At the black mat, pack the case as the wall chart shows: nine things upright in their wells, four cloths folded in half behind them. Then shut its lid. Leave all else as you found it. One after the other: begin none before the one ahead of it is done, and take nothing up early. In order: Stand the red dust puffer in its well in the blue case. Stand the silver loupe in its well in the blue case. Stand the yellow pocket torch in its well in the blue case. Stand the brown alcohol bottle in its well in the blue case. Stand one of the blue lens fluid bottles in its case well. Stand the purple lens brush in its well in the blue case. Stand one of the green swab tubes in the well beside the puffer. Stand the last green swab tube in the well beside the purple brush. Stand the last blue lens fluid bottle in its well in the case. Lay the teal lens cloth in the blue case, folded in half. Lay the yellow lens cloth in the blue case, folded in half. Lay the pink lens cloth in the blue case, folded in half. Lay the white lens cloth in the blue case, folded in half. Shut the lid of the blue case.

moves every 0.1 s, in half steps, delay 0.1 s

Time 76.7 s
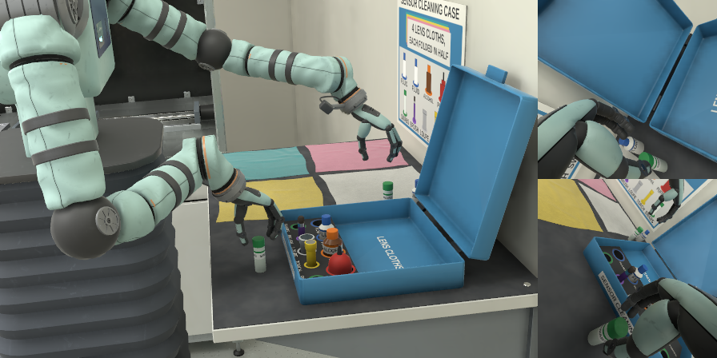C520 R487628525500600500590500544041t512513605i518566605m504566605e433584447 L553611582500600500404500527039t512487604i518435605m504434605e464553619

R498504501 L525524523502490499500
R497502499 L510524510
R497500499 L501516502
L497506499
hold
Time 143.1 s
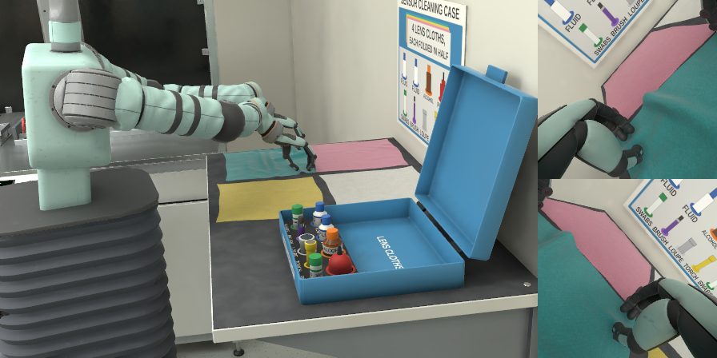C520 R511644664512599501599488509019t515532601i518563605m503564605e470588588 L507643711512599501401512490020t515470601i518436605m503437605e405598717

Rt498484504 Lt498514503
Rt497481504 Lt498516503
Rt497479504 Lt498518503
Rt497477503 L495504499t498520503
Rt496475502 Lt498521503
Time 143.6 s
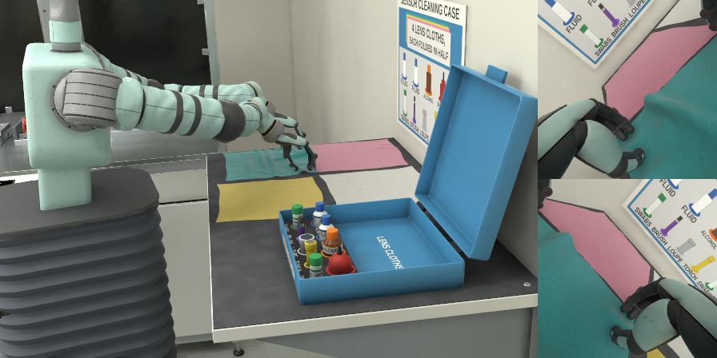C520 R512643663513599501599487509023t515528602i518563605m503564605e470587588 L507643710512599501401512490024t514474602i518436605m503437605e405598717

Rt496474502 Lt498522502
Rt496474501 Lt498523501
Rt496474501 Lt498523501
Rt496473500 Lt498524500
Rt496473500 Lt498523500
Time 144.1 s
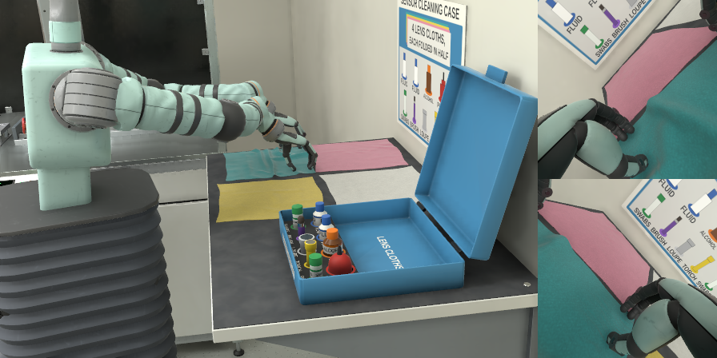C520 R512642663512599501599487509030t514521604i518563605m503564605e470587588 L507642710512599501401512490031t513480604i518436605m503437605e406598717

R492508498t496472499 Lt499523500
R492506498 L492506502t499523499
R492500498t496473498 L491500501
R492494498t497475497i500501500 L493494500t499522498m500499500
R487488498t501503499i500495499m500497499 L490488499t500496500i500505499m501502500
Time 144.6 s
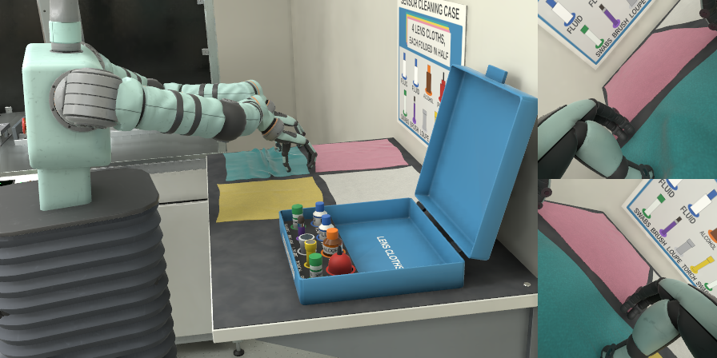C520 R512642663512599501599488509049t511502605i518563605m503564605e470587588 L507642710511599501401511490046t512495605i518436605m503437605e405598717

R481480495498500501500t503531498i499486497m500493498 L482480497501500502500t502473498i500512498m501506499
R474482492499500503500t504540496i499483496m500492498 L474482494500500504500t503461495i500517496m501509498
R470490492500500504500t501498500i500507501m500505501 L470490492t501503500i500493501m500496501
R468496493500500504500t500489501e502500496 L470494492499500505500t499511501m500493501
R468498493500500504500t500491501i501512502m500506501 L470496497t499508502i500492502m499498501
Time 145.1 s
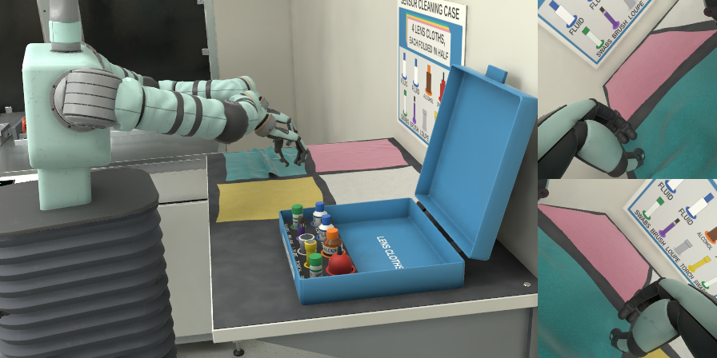C520 R505639663510600501599490509025t513520604i517556604m503561604e471587586 L501639710509600501401509490024t514478604i518444604m504440605e401596720

R468498493499500505500t500501500m500502500 L469498495499500505500t499503500i500495500m500497500
R466496494500500507500t500503500 L469496495t500498500i500500499m499500500
R466496494499500505500t500497500i500503500m500502500 L469496495500502504500t500504500i500495500m500495500
R468496493499500505500t500499500i500501500m500500501 L469496495500502507500t500499500i500499500m500499500
R471502494500500504500t500496500i500504500m500503500 L473502493t500504500i500496500m500496500
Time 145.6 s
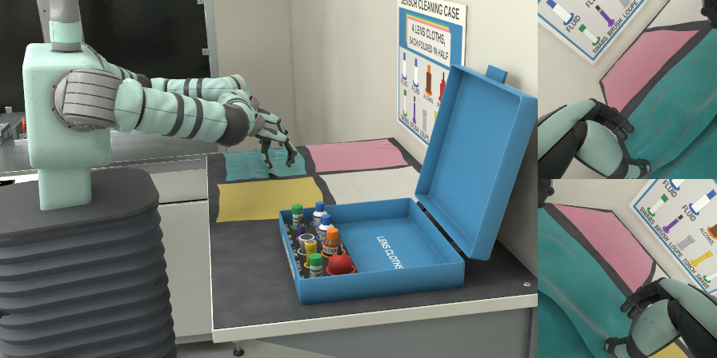C520 R497639662505600500599495509038t513514604i518564605m503565605e472589584 L493639709505600501401505491038t513486605i518435605m503435605e395595723

R475510493500500504500m500502500 L476510495499500503500i500498500m500498500
R484514496 L485516497t500503500
R492516498 L494516497
R496514498 L498514497
R500508496 L499508498
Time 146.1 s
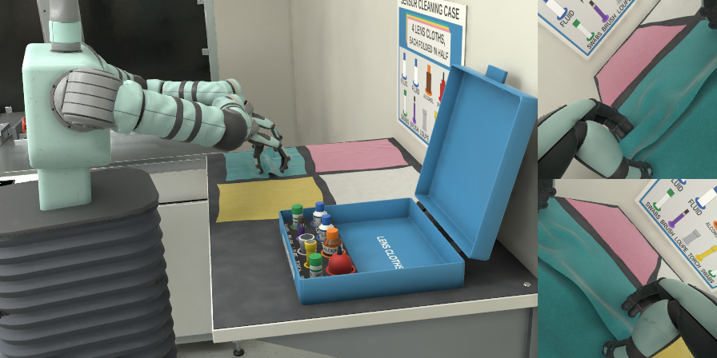C520 R492643661502600500600498509043t513512604i518567605m503568605e471592584 L488643709503600500400503491043t512489605i518433605m503433605e392595723

R501504497 L499506498
hold
Lt501501500
R501504497t500498500
Rt500498501 L499506498500500500500t502501500
hold
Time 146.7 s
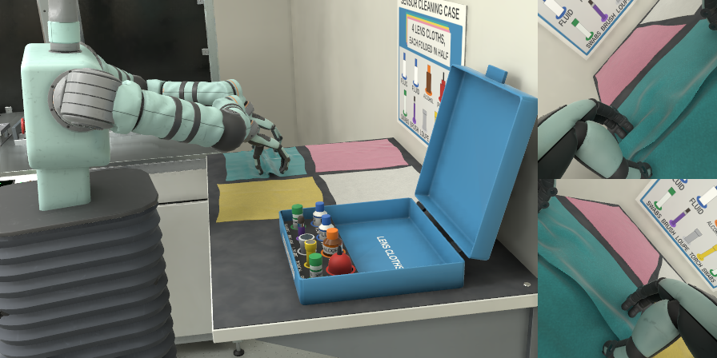C520 R492643661502600500600498509043t513512604i518567605m503568605e471592584 L488643709502600500400502491044t512489604i518433605m503433605e392595723

R501502497 L499502498
R501498497 L499500498
R501494497t500499500 L499494498t502500501
R498490497i500499500m500499500 L496490498i500501500
R495484496 L496484498t501499500m500501500
R491484496t500505500i500495500m500495500 L491484496t499495500i500505500m500505500
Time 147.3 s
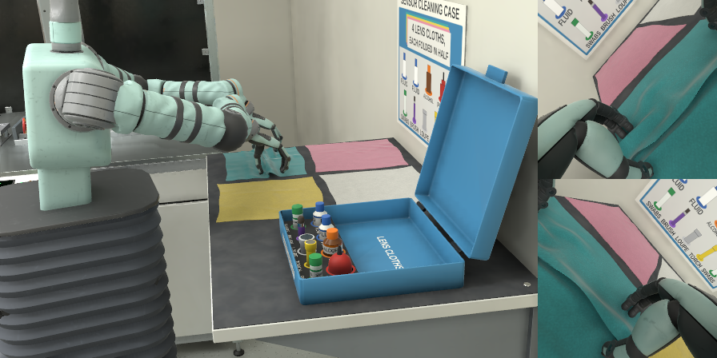C520 R492642661502600500600498509044t513511605i518567605m503567605e471592584 L488642709502600500400502491044t513489605i518433605m503433605e392595723

R486490496502502499500m500495500 L485490495i500505500
R484498496t500505500i500495500m500495500 L485498497502502499500t499495500i500505500m500505500
R484502496499502498500t500505500i500496500m500495500 L487502498t500495500i500505500m500505500
R489504497499502498500t500505499i500496500m500496500 L491506496t500496500i500504500m500504500
R496508498i500499500m500499500e498498504 L495510496t500496499m500502499
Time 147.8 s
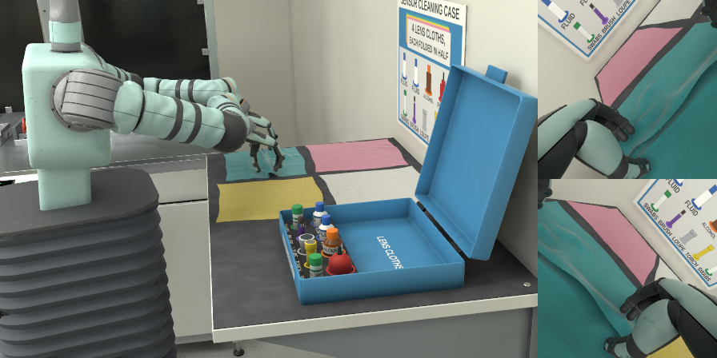C520 R489641661503600500600497508033t513516605i518562605m503561605e470592584 L486641709503600501400503492032t513484605i518439605m503439605e389594724

R498510497t501515496i499491498m500495498 L498510497t501485497i500509498m500505499
R500510496t500503500i500498500m500499500 L499508498t500496500i500502500m500501500
R499508498t501511498i500492499m500495499 L499510498t501491498i500504499m500503500
R502506499t501511497i500493498m500495499 L502512499t501486497i500505499m500504499
Rt500508498i500494499m500495499 L504512500499500498500t501490498i500504499m500503499
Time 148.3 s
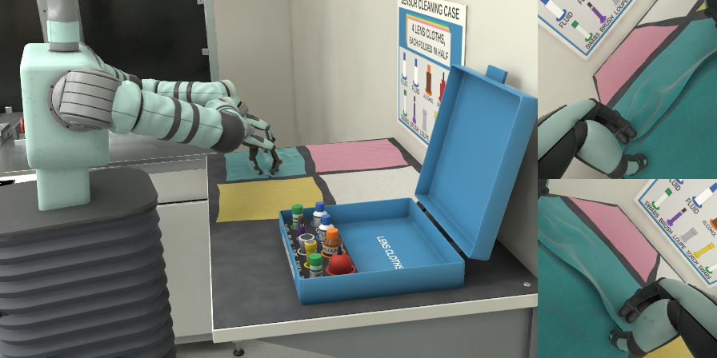C520 R488643661504600500600496508018t514526603i518555604m503557605e470593584 L484643708503600501400503492022t512479604i518445605m503443605e389595724

R506508499t500504499i500499500m500498500 Lt501494499i500501500m500501500
Rt500499501i500502501 Lt501495500
Rt499497501i500503501m500500501 Lt501496500i500498501
Rt499496502i500504501 Lt501497500i500498501
Rt499495502m500501501
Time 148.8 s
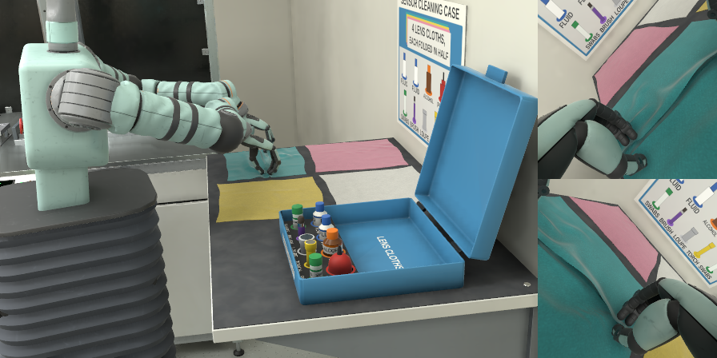C520 R488643661504600501600496508008t514531602i518550603m503552604e470593584 L485643708503600500400503492020t512479604i518448604m503445604e389595724

Rt499495502i500503501m500502501 Lt501497500i500498501
Rt499494502i500502501 Lt501499500i500499501m500501501
Rt499498501m500501501 Lt501492499i500503499m500501500
Rt500503500i500499500m500499500 Lt502484496i499509497m500503499
R502506499t500507498i500496499m500497499 Lt503478494i499512496m500505498
Rt500508498i500495499 Lt503476493i499510496m500505498
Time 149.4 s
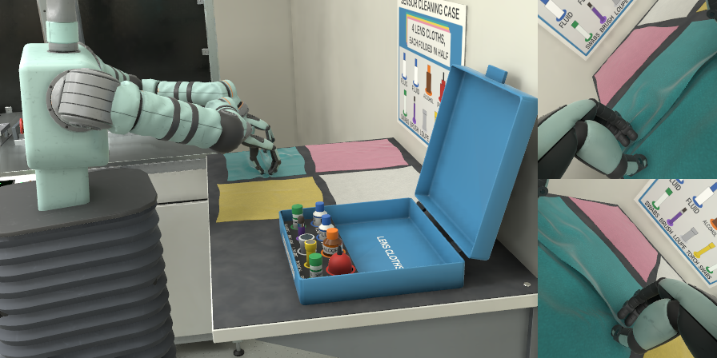C520 R488643661504600501600496508009t514531603i518552604m503552604e470593584 L484643708502600500400503492017t512479604i517451604m503447604e389595724

Rt501515494i499490496m500494498 Lt504468486i500513494m501507497
Rt502516493i499488495m500494498 Lt504473487i500511495m501507497
Rt503520489i499484493m501492497 Lt504475487i500512494m500506498
Rt503520489i500484493 Li498513494m500505499
Rt504521489i500483493m500494498 Lt505477488i499514494m500506499
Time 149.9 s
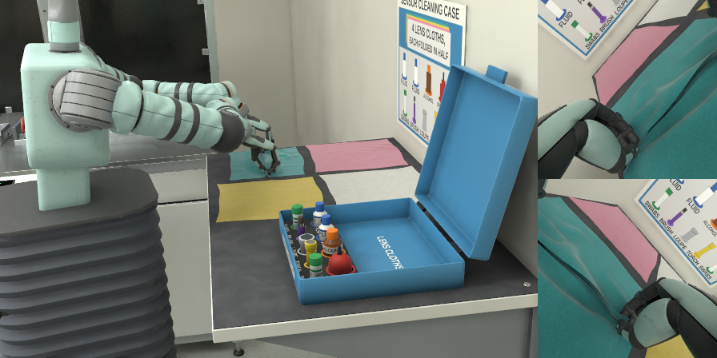C520 R489644661504600501600496508000t513538600i516549603m504546602e470593584 L485644708503600500400503492000t510463600i516456602m504454602e389595724

Rt504521488i500482492m500493497 Li501515493m500506498
Rt502521488i496483493 Lt506476487i500516493m500507498
Rt502521488m501492497 Lt507475486i500516492m500507497
Ri495483492 Li500517492
Ri499481491 Lt507474485i499517491m501508496
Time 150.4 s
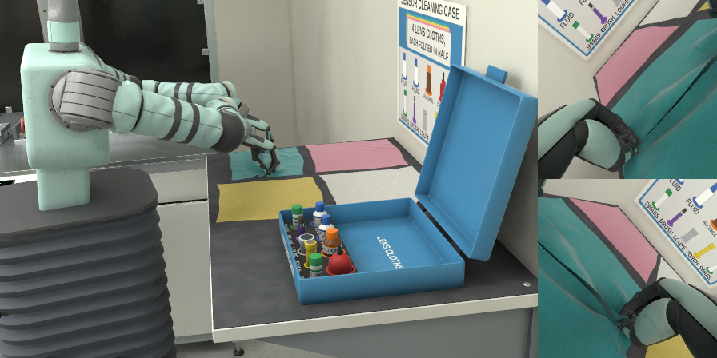C520 R489643661504600501600496508000t511541600i516548604m503547604e470593584 L485643708504600500400504492000t510463601i517458603m503455603e389595724

Rt505521487m500489495
Rm500489495 Lt507473485
Rt504522487i497481491
hold
Lt506473484i498517490m500509496
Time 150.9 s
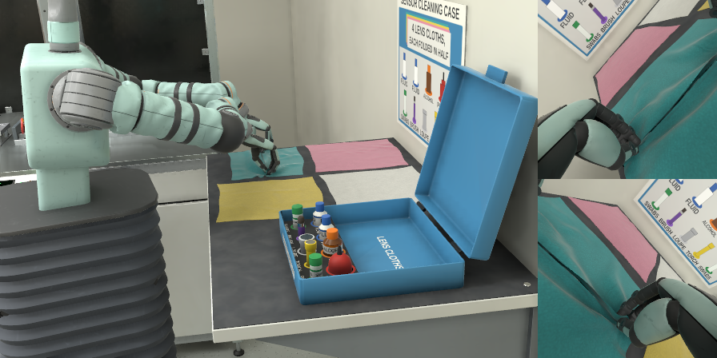C520 R489643661504600501600496507000t513541601i519547604m504546604e470593584 L485643708504600500400504492000t511463602i518458603m504456603e389595724

Rm500489495
Ri497480490
R501504497t504523486 L499506498i498518490
R500502496 L499504498
R498498497 L498498497
R499492498 L498494497
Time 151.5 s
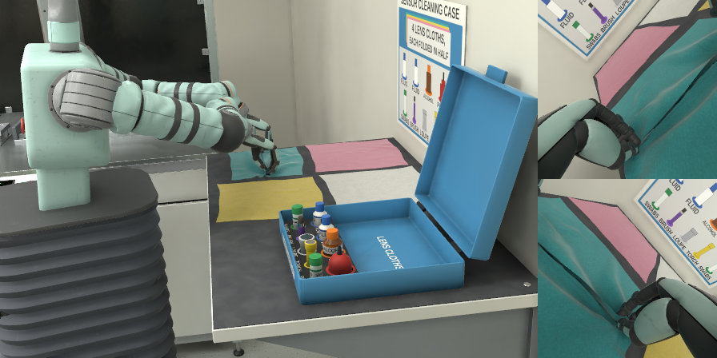C520 R489643661504600500600496508000t513540601i519547604m502545604e470593584 L485643709504600500400504492000t511463602i518459603m505456603e389595724

R499486498i497480490 L499486498t506472484
R498480497m502490495 L499480498m500510495
R497478495t505524485 L498478497
R498480497i497480489m502489495 L498480497i498518490
R498482497 L499482498t506474484
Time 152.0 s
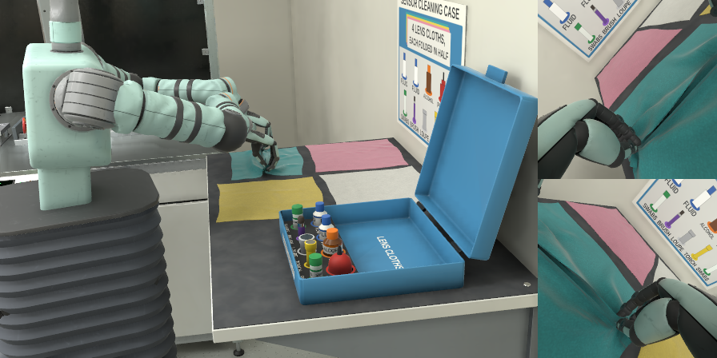C520 R489640661503600500600497508000t513540601i519546605m501545604e471592584 L485640708503600500400503492000t511461602i518459604m507456604e389594725

R498486497t505525485i497479489 L499484498
R499490498 L499488498
R499492498 L499492498
hold
Rt505526484m503490494
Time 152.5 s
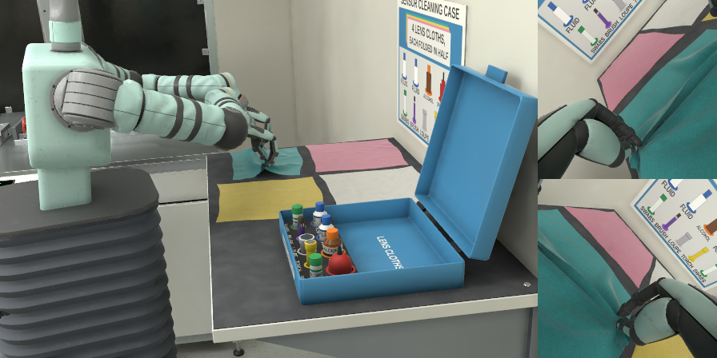C520 R489637661503600500600497508000t513540602i519546605m501544605e471591584 L485637708503600500400503492000t511461602i518459604m507456604e389592725

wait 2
R498494497i497478488 L498492497
R498488497m503489494 L498486497
R498478497 L499478498
R498470497 L499470498
R498464497 L499464498
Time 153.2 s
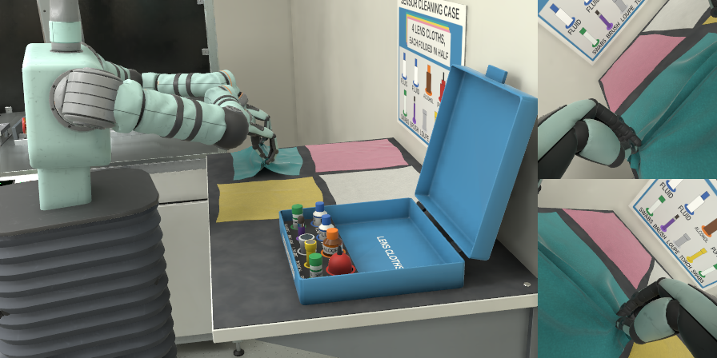C520 R489635661503600500600497507000t514541602i519547605m505545605e472590584 L485635708503600500400503492000t511461602i518459604m507456604e389591726

R499460498e507478505 L498460497
R499458498 L498458497
R498458497 L499456498
R498458497 L499456498
R499458498 L499456498
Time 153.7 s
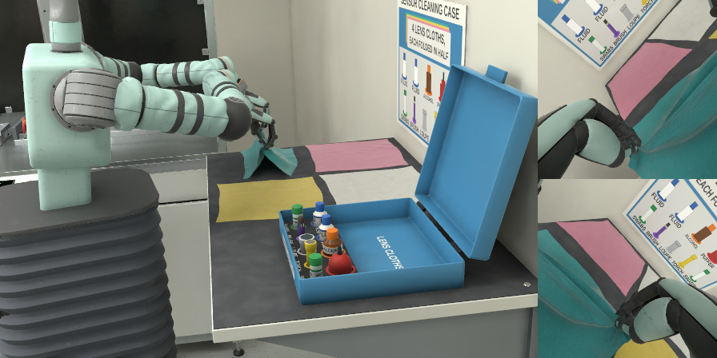C520 R489624661503600500600497508000t515541602i520547605m507545605e474585584 L485625708503600500400503492000t511461602i518459604m507456604e389585728

R499456498 L499456498
R498456497 L498456497
R498458497 L498458497
R498458497 L499458498
R498458497 L499458498
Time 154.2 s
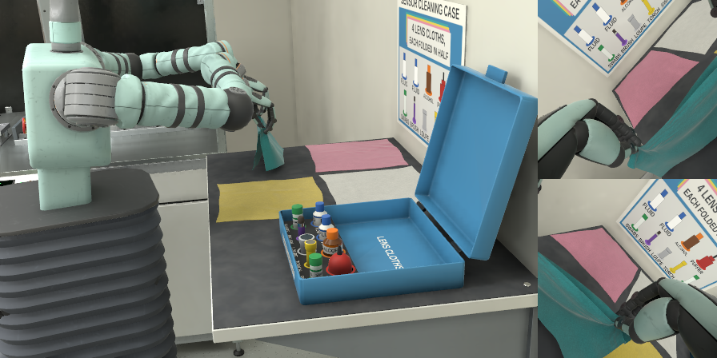C520 R489613661503600500600497508000t516540602i519548606m507545605e475580585 L485613708503600500400503492000t511461602i518459604m507456604e390579729

R498458497e506462503 L498456497
R498462497e510454501 L498460497
R498466497e505464501 L498466497
R498476497 L499476498
R501484497 L499484498
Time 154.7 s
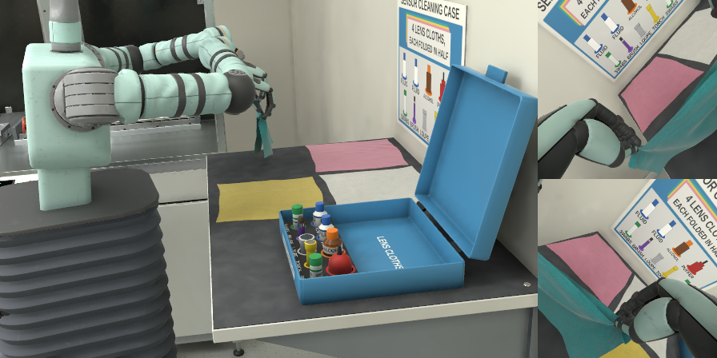C520 R489603661504600500600496508000t516540602i519548606m507545605e477571586 L485603708503600500400503492000t511461602i518459604m507456604e391574730

L499492498
R498494497
R498496497
hold
hold
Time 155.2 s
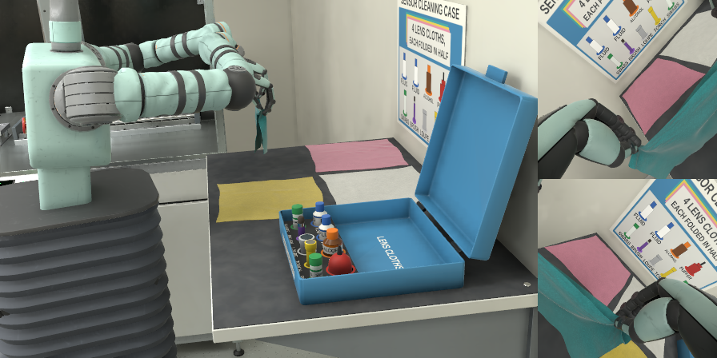C520 R489602661503600500600497508000t516540602i519548606m507545605e477569586 L485602709503600500400503492000t511461602i518459604m507456604e392573730

hold
hold
hold
hold
hold
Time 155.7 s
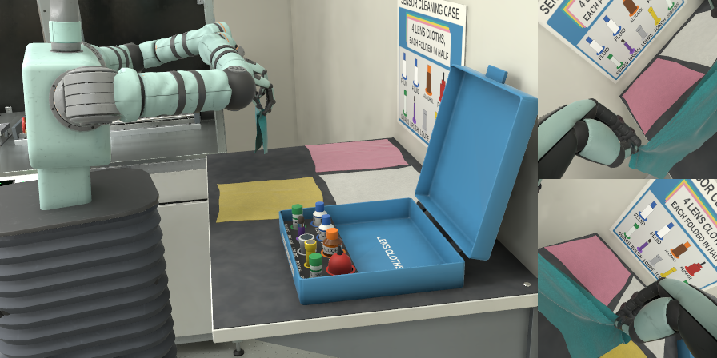C520 R489602661503600500600497508000t516540602i519548606m507545605e477569586 L485602709503600500400503492000t511461602i518459604m507456604e392573730

hold
hold
hold
hold
R500496493 L500496493
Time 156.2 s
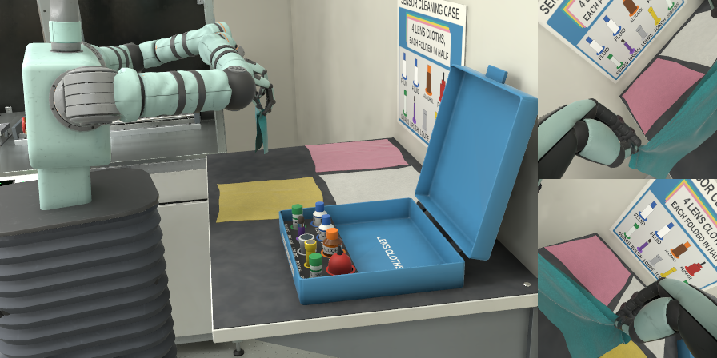C520 R489602661503600500600497508000t516540602i519548606m507545605e477569586 L485602709503600500400503492000t511461602i518459604m507456604e392573730

R505496488 L502496487500498500500
R510496481500498500500 L505496481
R515494475500496500500 L510494473500496500500
R522494466500494500500 L516492463502494499500
R526494457500494500500 L518492455502494499500
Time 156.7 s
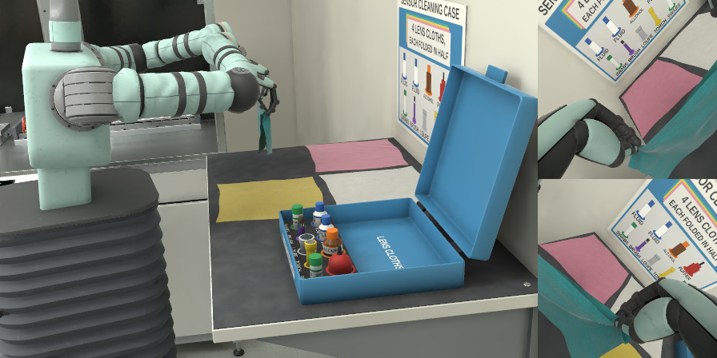C520 R492601657504600500599496510000t516540602i519548606m507545605e479570582 L487601704503600500401503489000t511461602i518459604m507456604e394573729

R532494451500492500500 L519494449500494500500
R535492449500492500500 L521492448500492500500
R535492449500492500500 L523490447500492500500t506473483
R534494448500492500500 L522492446500492500500
R533492449500494500500 L522492446502492499500
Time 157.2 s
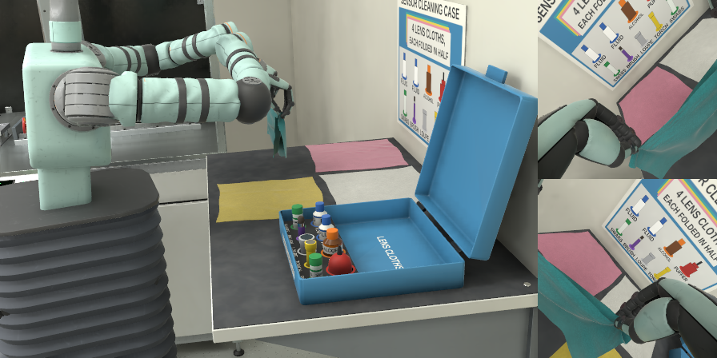C520 R502600644504600501598496517000t516540602i519548606m507545605e485572568 L493600691503600500402503482000t511461602i518460604m507456604e406574725

R534492450500494500500 L522492446502492499500
R535492449500492500500e507518452 L522492446500494500500
R535492449498492501500 L522492446499494498500
R535494449498492501500 L522492446499492498500
R534494450500492500500 L523492447500492500500
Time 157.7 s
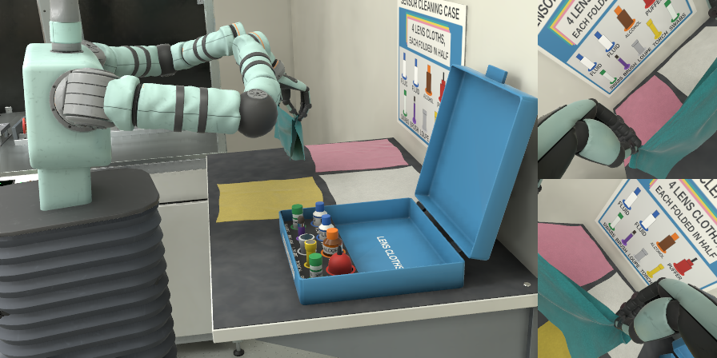C520 R512599630503600501597497524000t516540602i519548606m507545605e487575553 L500599676503600501403503475000t511461602i518460604m507456604e419573718

R532492451500492500500 L520492451500492500500
R528492456500494500500 L518492455502494499500
R521494465500496500500 L513494462501496497500
R517496474500496500500 L509494472499496498500
R511496482 L506494483
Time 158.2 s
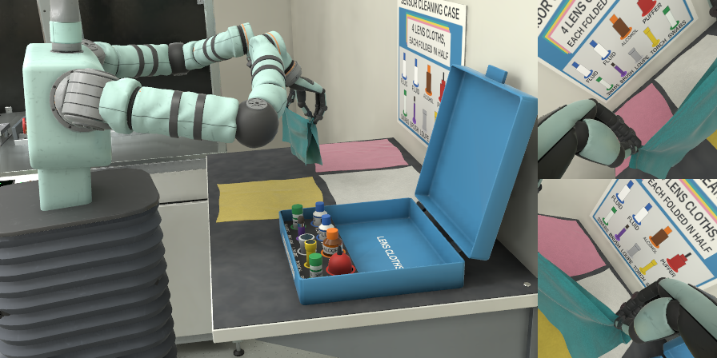C520 R520598619503600501595497530000t516540602i519548606m507545605e488577541 L505598664503600502405504470000t511461602i518460603m507456604e429572710

R506496490499498498500 L503496489500498500500
hold
R499496498
L497498499
hold
hold
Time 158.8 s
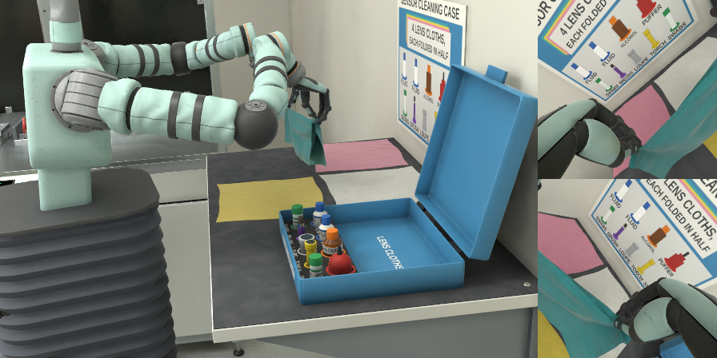C520 R521598617503600501595497531000t516540602i519548606m507545605e487577538 L506598662503600501405503468000t511461602i518460603m507456604e432571707

L497496499
R496496500 L496496500e501508497
R495496503
hold
R497498499 L498496501
hold
